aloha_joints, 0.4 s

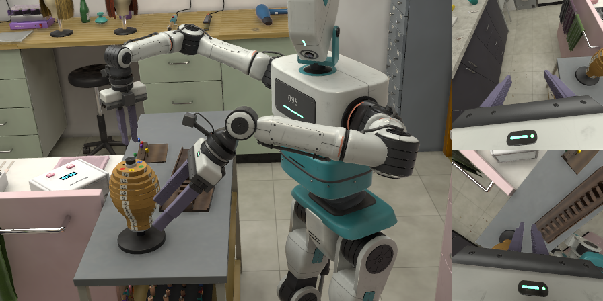R joints 117 47 -110 78 108 -94 113, 525 -324 233, 0 0 -100, -99 -11 0, 20. L joints 117 56 -100 95 -89 58 21, 632 252 326, 66 -25 -71, -36 -93 -1, 91. Torso joints 402. Base. Camera 946 1288 994, -37 -81 -45, -90 44 -6
[2.040, 0.972, -1.753, 1.654, -1.559, 1.018, 0.371, 0.71, 2.041, 0.814, -1.914, 1.368, 1.880, -1.644, 1.971, 0.15, 0.402, 0.000, 0.000, 0.000]

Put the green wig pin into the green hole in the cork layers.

[2.040, 0.972, -1.754, 1.654, -1.560, 1.019, 0.371, 0.71, 2.011, 1.029, -1.949, 1.435, 1.788, -1.603, 2.003, 0.15, 0.402, 0.000, 0.000, 0.000]
